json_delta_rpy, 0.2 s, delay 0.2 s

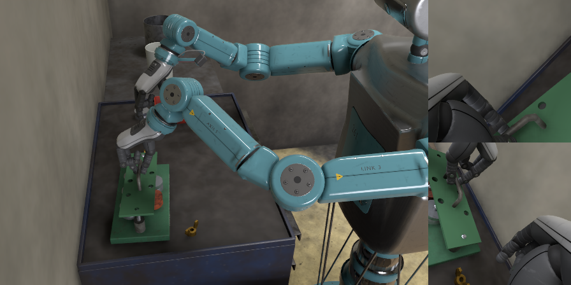R 631 -166 137, 0 0 -100, 83 55 0, 34, tips 15 13 124, 15 81 126, 6 43 74. L 660 24 106, 0 -1 -100, -100 0 0, 0, tips 16 -37 124, 17 -52 125, 6 -44 69. Base. Camera 556 764 688, -7 -82 -57, -100 9 1

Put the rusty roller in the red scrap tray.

{"right": {"position": {"x": 0.4, "y": 3.0, "z": -0.8}, "rotation": {"roll": 0.1, "pitch": 0.0, "yaw": -0.5}, "grip": 0.36}, "left": {"position": {"x": 0.7, "y": 34.7, "z": 4.8}, "middle": {"middle_x": 0.0, "middle_y": 0.0, "middle_z": -1.8}}, "base": {"forward": 0.1, "left": 0.0, "turn_left": 0.0}}
